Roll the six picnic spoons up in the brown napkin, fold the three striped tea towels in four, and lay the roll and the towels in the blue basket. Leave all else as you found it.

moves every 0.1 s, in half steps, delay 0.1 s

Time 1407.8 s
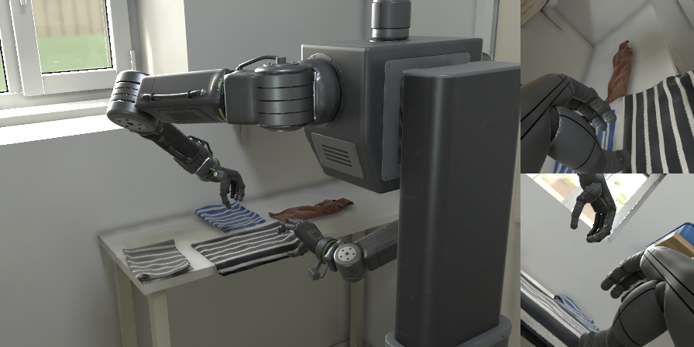C517 R515643579444550565466414538048t513509604i518569605m503570605r489570602l476572592e613605550 L482619594511598515439519423030t512482604i518440605m503439606r490439603l476438592e446539511

R472490491504498504500 L518498563483526516500
R480494494503498503500 L516498543488518511500
hold
L504498504
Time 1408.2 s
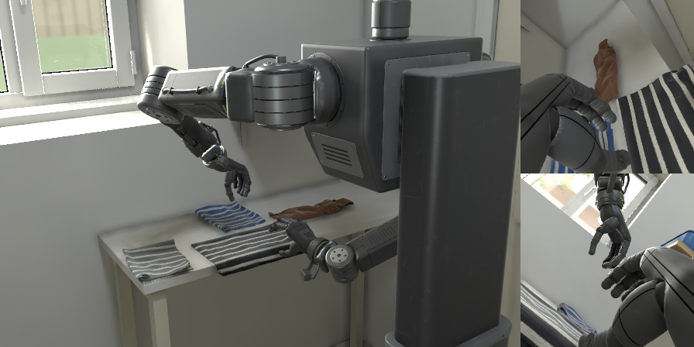C517 R510641577442548566468412535050t513508604i518571605m503570605r489571602l476572592e609606550 L485619605504600503427505432030t512482604i518440605m503439606r490439603l476438592e457539525

hold
L500498497
R501498499
hold
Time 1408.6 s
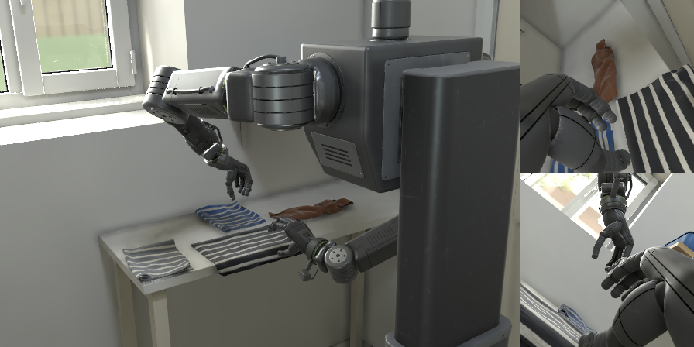C517 R509641577441547566468412535050t513508604i518571605m503570605r489571602l476572592e608606550 L485619605503600502426504433030t512482604i518440605m503439606r490439603l476438592e458540526

R501504499 L501504499
R501516499e499518501 L501516499e501524501
R501534499e499536501 L501534499e501542501
R501552499e497550500 L500550497e501558501
R500560500e493554498 L500558497e504562502
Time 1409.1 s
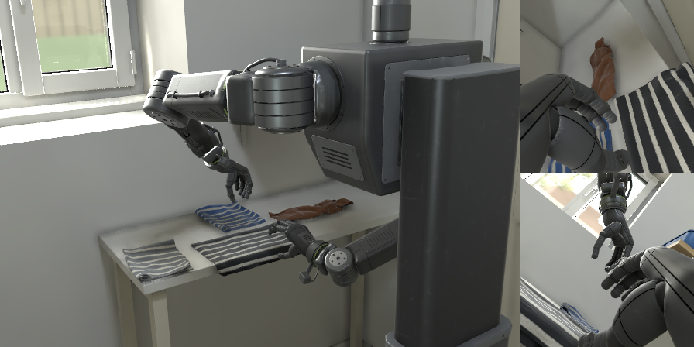C517 R509644577441547566468412535050t513508604i518571605m503570605r489571602l476572592e608608550 L485621605503600503426504433030t512482604i518440605m503439606r490439603l476438592e458543526

R501558499e493552498 L500558497e504560502
R500548497e497550500 L501550499e503554503
R500532497e506546503 L501534499e500542500
R501516499
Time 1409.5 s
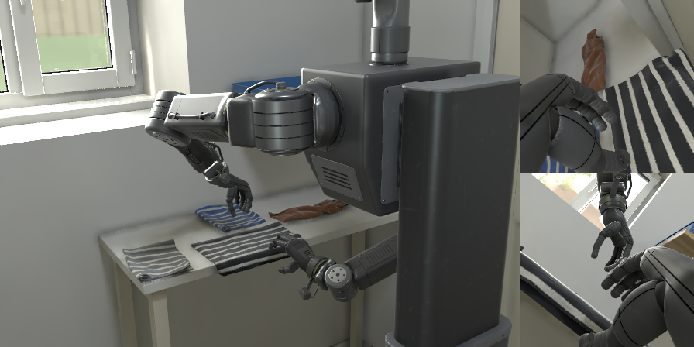C517 R509654577441547566468412535050t513508604i518571605m503570605r489571602l476572592e608617550 L485632605504600502426504433030t512482604i518440605m503439606r490439603l476438592e458552526

hold
hold
hold
hold
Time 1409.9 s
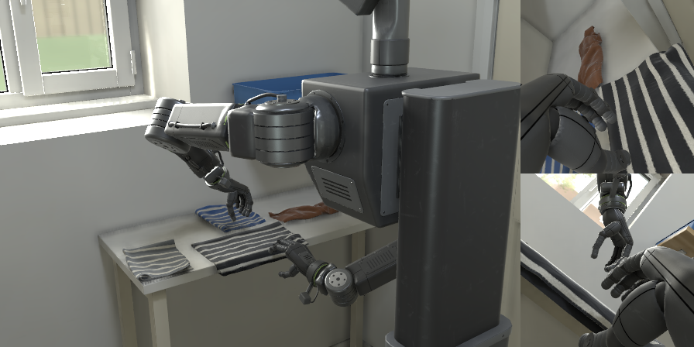C517 R509656577441548566468412535050t513508604i518571605m503570605r489571602l476572592e609621550 L485634605503600503426504433030t512482604i518440605m503439606r490439603l476438592e458555526

L501514507499502501500
L500528517498504504500
L496540525497506506500
L498542527497506506500
L499540523
